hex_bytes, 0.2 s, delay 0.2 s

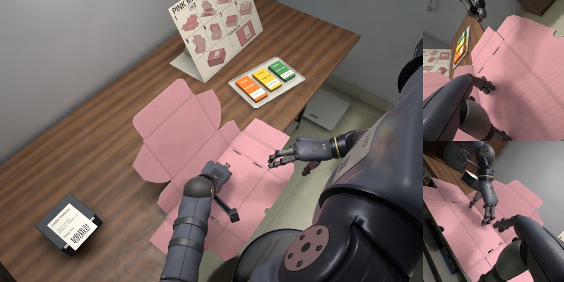R 216 793 439, -43 90 3, -90 -43 6, 96, tips 15 -13 123, 23 106 124, 6 106 125, -10 40 66, -22 39 60. L -3 850 410, -20 97 17, -61 1 -79, 88, tips 15 5 125, 23 -97 125, 6 -98 125, -10 -41 66, -21 -39 59. Base. Camera 1648, -1 83 56, 100 2 0

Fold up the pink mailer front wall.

95364C8C46F289C6FA00C80080080080080080080080080080080080080080080080080080080080080016280C7F97FE8087F2800800800800800800800800800800800800800
